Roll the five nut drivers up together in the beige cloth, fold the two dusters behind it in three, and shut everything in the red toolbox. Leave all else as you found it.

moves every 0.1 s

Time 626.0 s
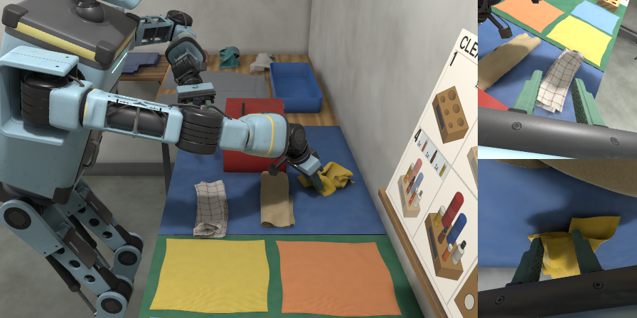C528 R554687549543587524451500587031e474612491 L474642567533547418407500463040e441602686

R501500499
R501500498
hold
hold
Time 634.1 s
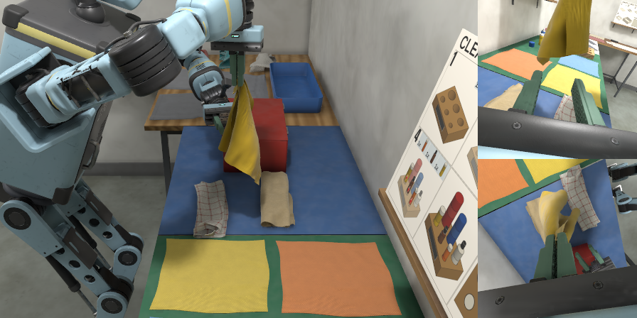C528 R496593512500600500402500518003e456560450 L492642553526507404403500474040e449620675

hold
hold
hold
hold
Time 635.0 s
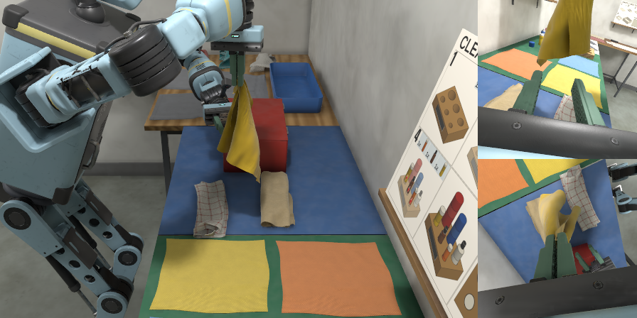C528 R496593512500600500402500518003e456560450 L492642553526507404403500474040e449620675

R500500500500491500500 L496499498500499500500
R500500500500488500500 L495499496
R500500500500487500500e499498500 L495499496501498501500
R500500500500486500500e497494500 L494498495501498500500
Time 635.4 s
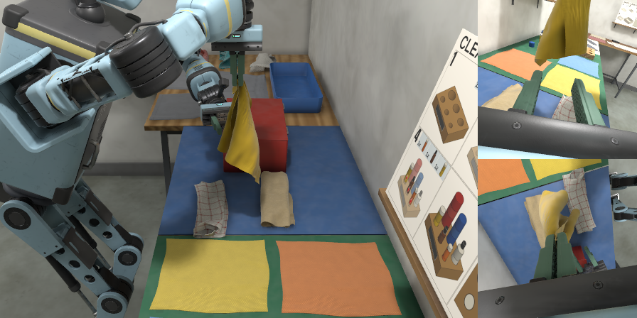C528 R496593512500600500400500505003e456560450 L491641552527507404404500473040e447624675

R500500500500486500500e497493501 L494498496501498500497
R500500500500486500500 L494498496501498500497
R500500500500485501500 L494498495501497500500
R500500500499485501500 L494498495501497500500
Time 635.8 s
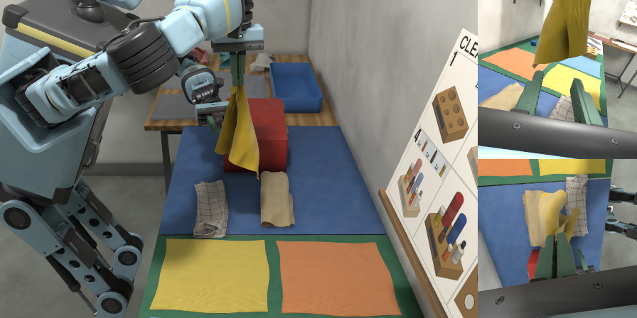C528 R496593512500600500402500481003e455559450 L488640550530509405405500469037e443631674

R500500500499486500500 L494498495501498501500
R500500500500486500500 L494498494501498501500
R500500500500485500500 L494498493501498500500
R500500500500485501500e500500500 L494498493501498500500
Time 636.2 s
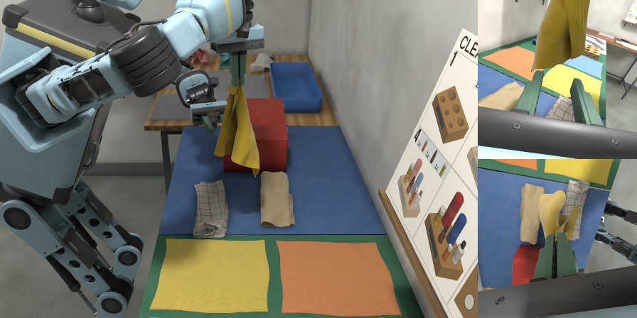C528 R496593512500600500407500463003e456560450 L485640548533511406406500467037e440639671

R500500500500486501500 L494498492501497500500
R500500500500486500500e498496500 L495498491
R500500500500485500500e496493500 L495498490501498500500e492521485
R500499500500485500500 L495497490501497500500e492522483
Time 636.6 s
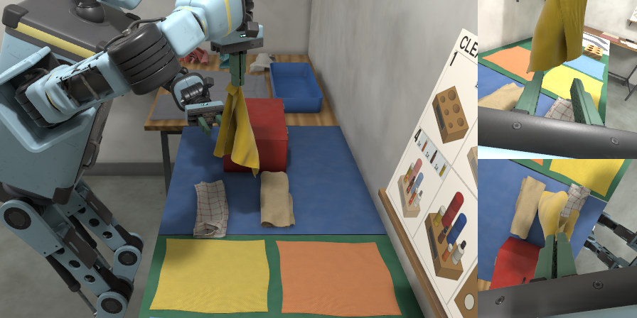C528 R496594512500600500417500444003e455558450 L483639544536512408407500464037e437646666

R500500500500486500500 L494498489501497501500e492522481
R500500500500486500500 L496497488501497501500e493521479
R500500500500485500500 L496498486501497500497e494520477
R500501500499485501500 L496498485501498500500e493520475
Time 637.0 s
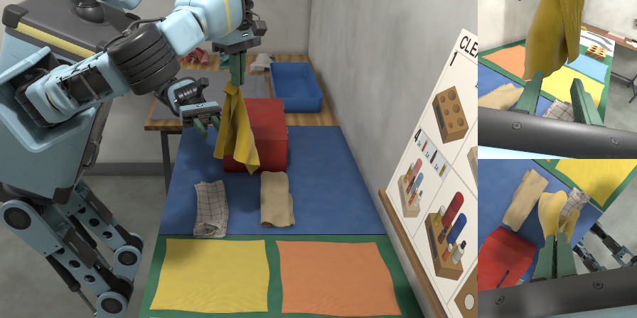C528 R496593512500600500431501427003e456559450 L481638539540514409408500460037e434655657

R500500500499486501500 L496497485501498501500e492521472
R500499500500486500500 L496498485501497501500e494517474
R500500500500487500500 L496499485e497512477
R500500500500489500500e497495500 L497498487501498500500e498508481
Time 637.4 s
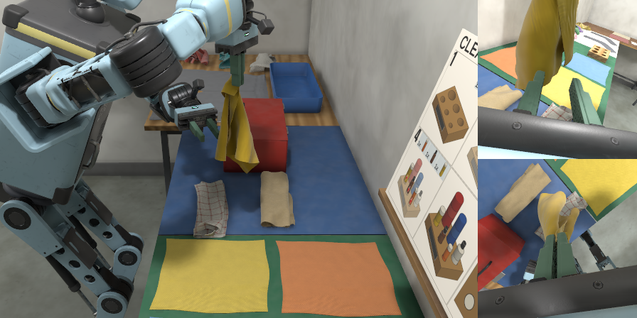C528 R496593512500600500450500413003e456560450 L479637532543516411410500456034e432662646

R500500500500490501500e495491500 L497498489e499507484
R500499500500491500500 L497498491501498500500e499505486
R500500500500493500500 L498500492e499504489
R500500500500495500500 L499499494
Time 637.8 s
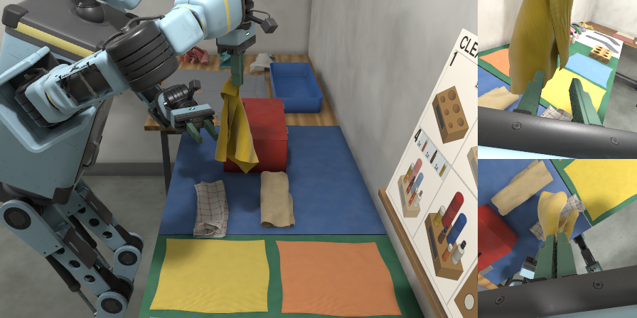C528 R496593512500600500462500408003e455558450 L478636528545517412411500454034e431664640

R500501500500496500500 L499500496500500501500
hold
hold
hold
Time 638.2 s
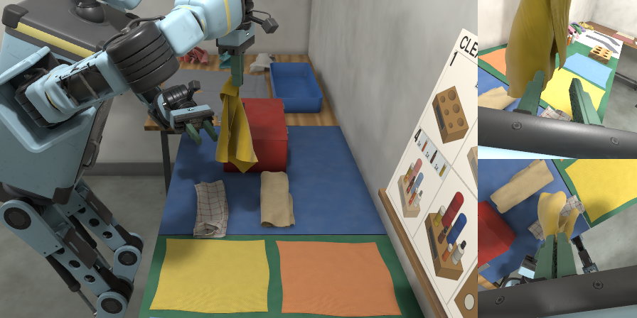C528 R496593512500600500465500406003e455558450 L477636527545518413411500454034e431665639

hold
hold
hold
L498501496499501499497
L497502492499502499492e496505492
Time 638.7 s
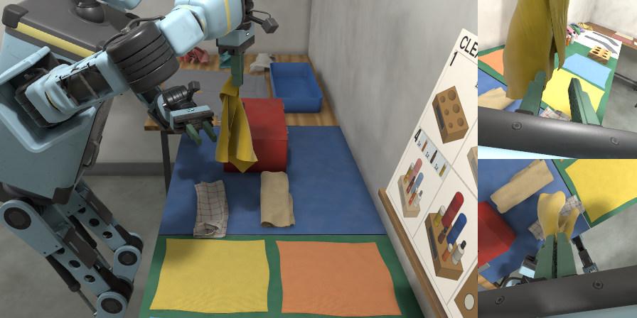C528 R496593512500600500465500406003e455558450 L477637525544517412411500455026e431665638

L496503488499503499500e495506489
L497502486498504499497e497504489
L499502485498503499500
L502503485499502500500
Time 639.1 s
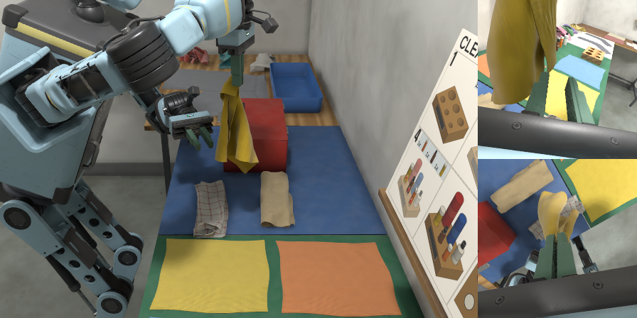C528 R496593512500600500465500406003e455558450 L476638520541514410409500459023e430667633

L506503486
L509502487500501500500
L511502488
L511502489
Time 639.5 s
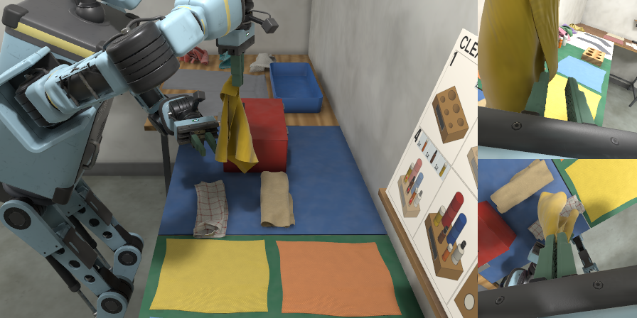C528 R496593512500600500465500406003e455558450 L480639514539514409408500460023e433666629

L509502490
L507501490
L505501490
L504502491
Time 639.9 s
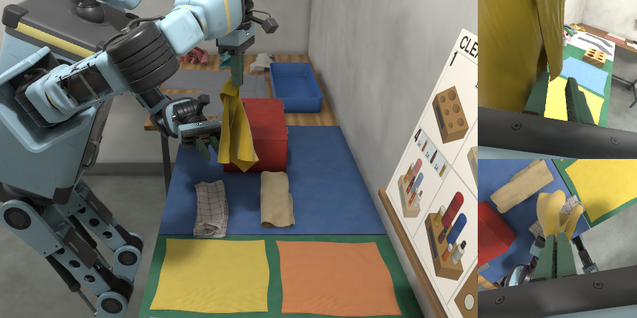C528 R496593512500600500465500406003e455558450 L483640509539514409408500460023e435665625

L503501492
L503501494
hold
hold
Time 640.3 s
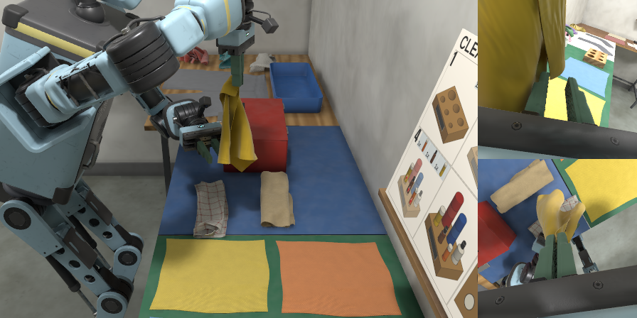C528 R496593512500600500465500406003e455558450 L484640507539514409408500460023e436665622

hold
hold
hold
hold
hold
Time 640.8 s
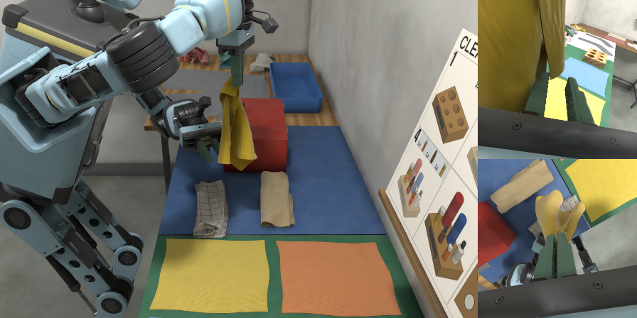C528 R496593512500600500465500406003e455558450 L484640507539514409408500460023e436665622

L502500499
L504500497
L505500494
L505500491
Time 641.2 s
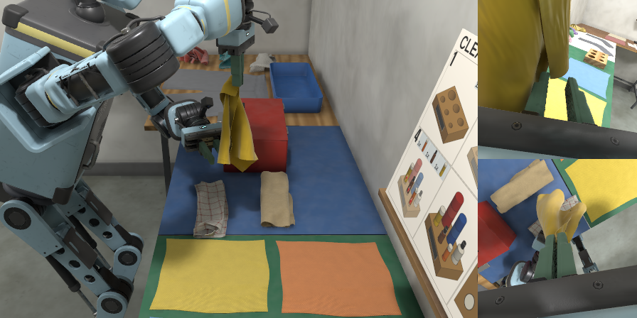C528 R496593512500600500465500406003e455558450 L485640506539514409408500460023e437665621

L504500490
L504500491
hold
L501500499
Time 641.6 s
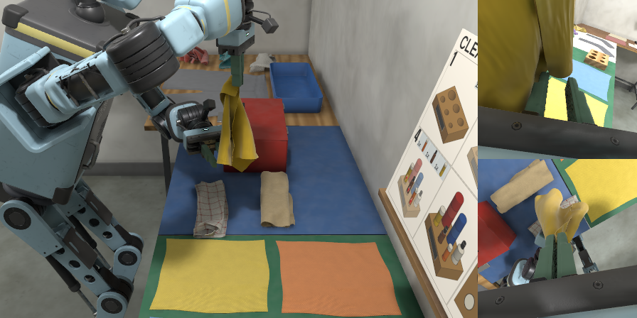C528 R496593512500600500465500406003e455558450 L487640503539514409408500460023e438664618

L500500500
hold
hold
hold
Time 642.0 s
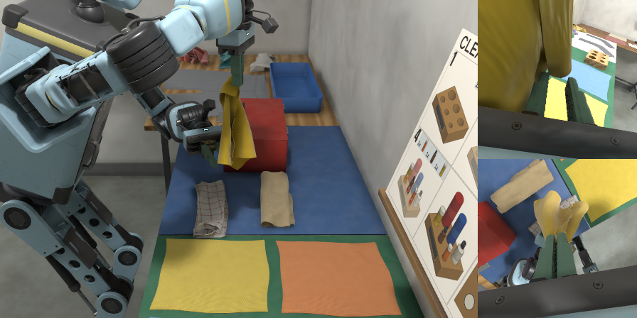C528 R496593512500600500465500406003e455558450 L487640503539514409408500460023e438664618

hold
hold
hold
hold
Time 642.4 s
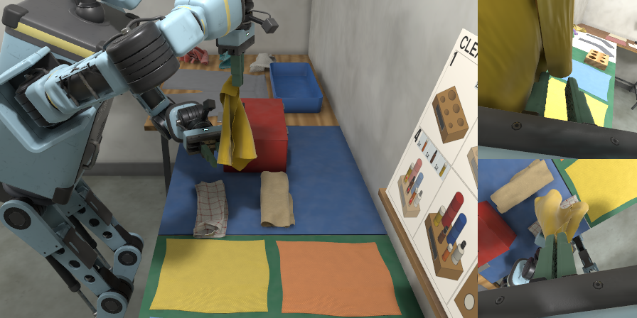C528 R496593512500600500465500406003e455558450 L487640503539514409408500460023e438664618

hold
hold
hold
hold
L499499504
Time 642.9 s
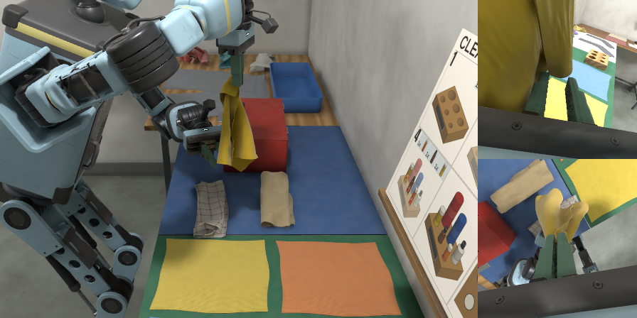C528 R496593512500600500465500406003e455558450 L487640503539514409408500460023e438664618

L497499507
L496499510e499501510
L496499511e499500511
L496498510e499500510
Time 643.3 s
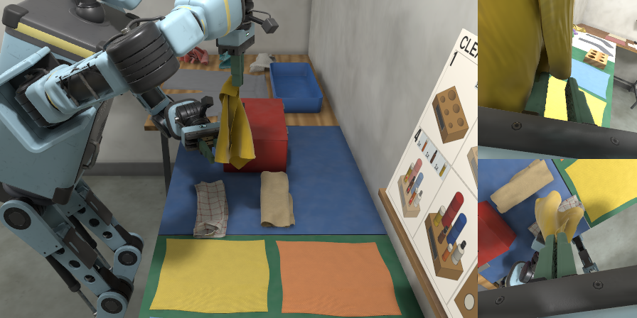C528 R496593512500600500465500406003e455558450 L485639507539514409408500460023e437664621

L497499509e498501509
L497499508e498501508
L498499507e498501506
Le499500504
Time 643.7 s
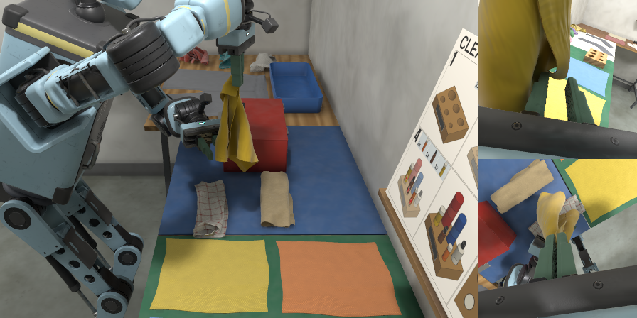C528 R496593512500600500465500406003e455558450 L484639510539514409408500460023e437665625

L499500501
hold
hold
hold
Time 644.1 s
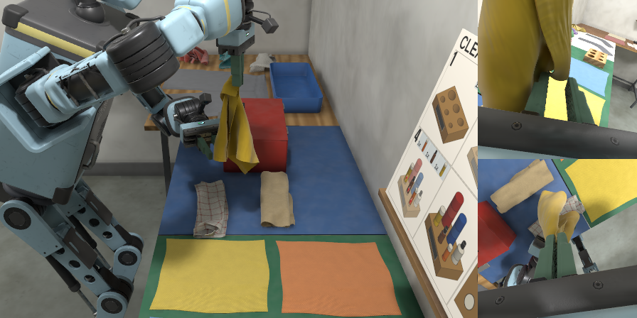C528 R496593512500600500465500406003e455558450 L484639510539514409408500460023e436665625

hold
hold
hold
hold
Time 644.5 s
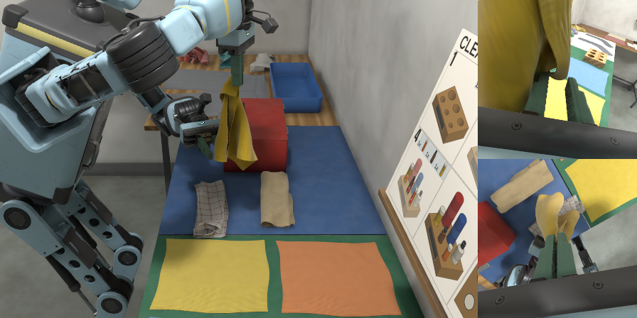C528 R496593512500600500465500406003e455558450 L484639510539514409408500460023e436665625

hold
hold
hold
hold
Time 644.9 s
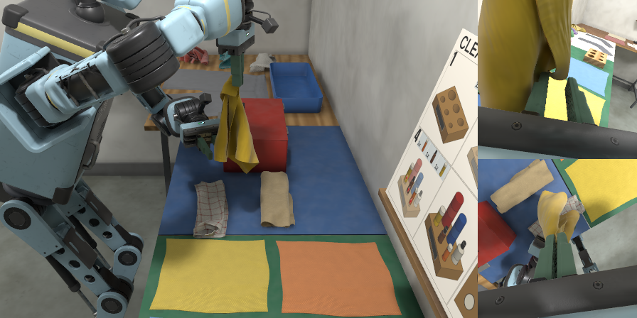C528 R496593512500600500465500406003e455558450 L484639510539514409408500460023e437665625

hold
hold
hold
hold
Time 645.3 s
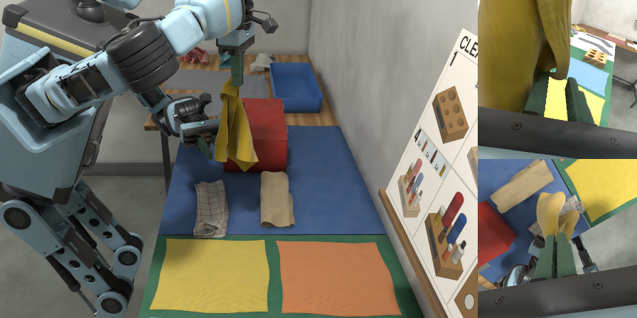C528 R496593512500600500465500406003e455558450 L484639510539514409408500460023e437665625

hold
hold
L497501504
L494501508
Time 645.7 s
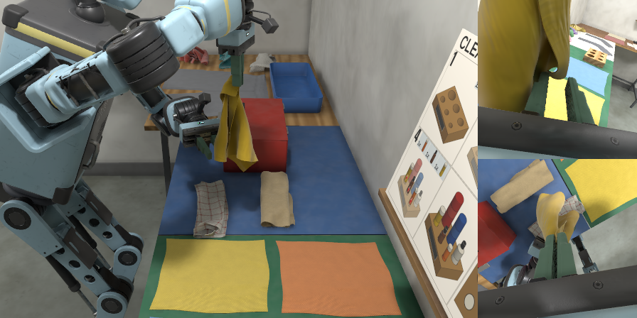C528 R496593512500600500465500406003e455558450 L483639511539514409408500460023e436665626

L492502512
L491502514
L490502514
L490502513
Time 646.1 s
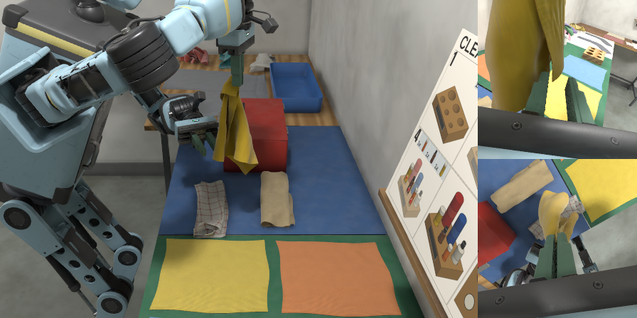C528 R496593512500600500465500406003e455558450 L479640517539514409408500460023e432666631

L491502512
L493501510
L494501508
L495501507
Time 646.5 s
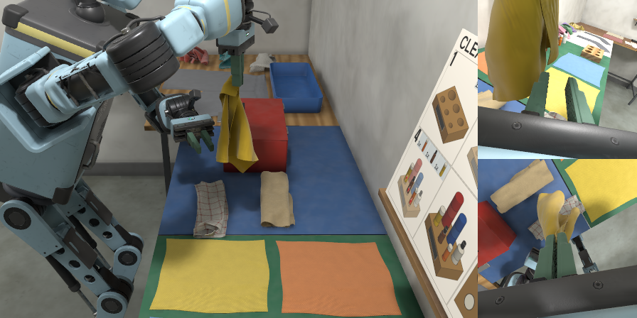C528 R496593512500600500465500406003e455558450 L476641521539514409408500460023e429667635

L497501504
hold
L500500500
hold
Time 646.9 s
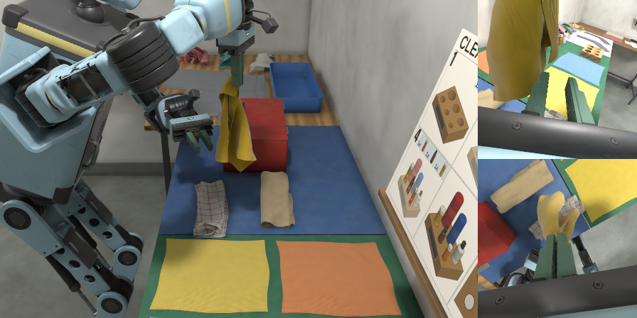C528 R496593512500600500465500406003e455558450 L475641522539514409408500460023e428667636

hold
hold
hold
hold
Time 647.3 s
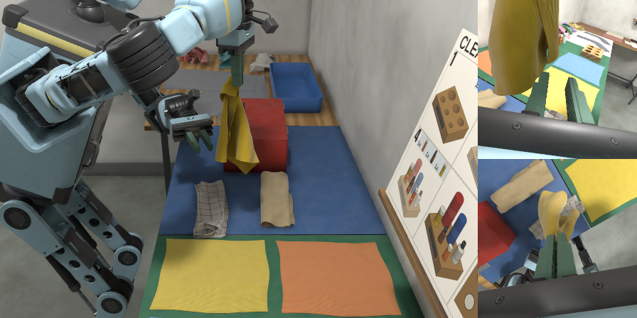C528 R496593512500600500465500406003e455558450 L475641522539514409408500460023e428667636

hold
hold
hold
hold
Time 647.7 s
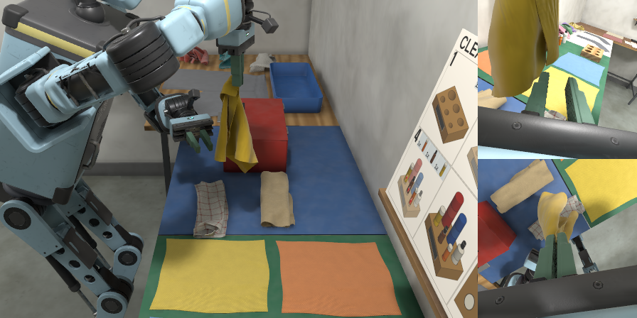C528 R496593512500600500465500406003e455558450 L475641522539514409408500460023e428667636

hold
hold
hold
hold
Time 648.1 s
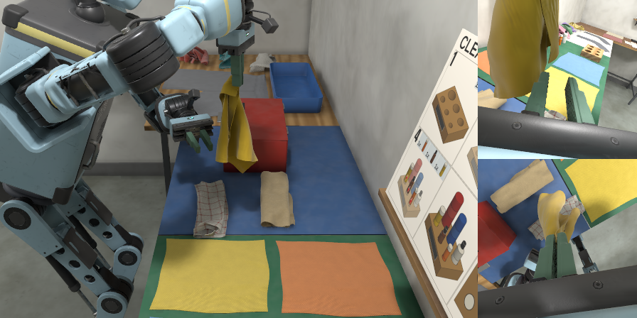C528 R496593512500600500465500406003e455558450 L475641522539514409408500460023e428667636

hold
hold
hold
hold
